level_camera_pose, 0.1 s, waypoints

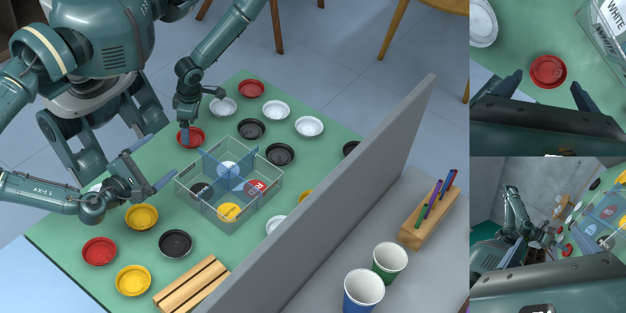R -145 1080 955, 65 0 76, 54 71 -46, 92. L -90 1239 1204, -1 100 0, -19 0 -98, 96. Base. Camera 2072, 2 75 66, 100 -3 0
R464770489565500576554571454092 L478810551499600500481500402096 B500500500

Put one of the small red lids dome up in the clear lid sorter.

L478815551499600500480500402096
